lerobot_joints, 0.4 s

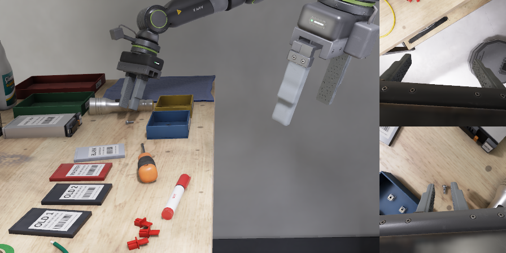R joints -6 59 76 -109 52 -21, 442 -620 51, 45 2 -89, 5 -100 0, 28. L joints 45 -13 79 11 -110 123, 598 -6 191, 10 -31 -95, -98 -18 -4, 110. Torso joints 890. Camera 1096 345 356, -63 -72 -30, -74 67 -5
{"right_j1.pos": -5.5, "right_j2.pos": 59.5, "right_j3.pos": 75.8, "right_j4.pos": -108.9, "right_j5.pos": 51.7, "right_j6.pos": -20.8, "right_grip.pos": 26, "left_j1.pos": 44.6, "left_j2.pos": -12.6, "left_j3.pos": 78.9, "left_j4.pos": 10.6, "left_j5.pos": -110.2, "left_j6.pos": 122.8, "left_grip.pos": 100, "t1.pos": 889.7}

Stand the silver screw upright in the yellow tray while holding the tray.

{"right_j1.pos": -4.6, "right_j2.pos": 58.9, "right_j3.pos": 75.4, "right_j4.pos": -111.0, "right_j5.pos": 53.0, "right_j6.pos": -18.8, "right_grip.pos": 26, "left_j1.pos": 44.6, "left_j2.pos": -12.6, "left_j3.pos": 78.8, "left_j4.pos": 10.6, "left_j5.pos": -110.2, "left_j6.pos": 122.8, "left_grip.pos": 100, "t1.pos": 889.7}
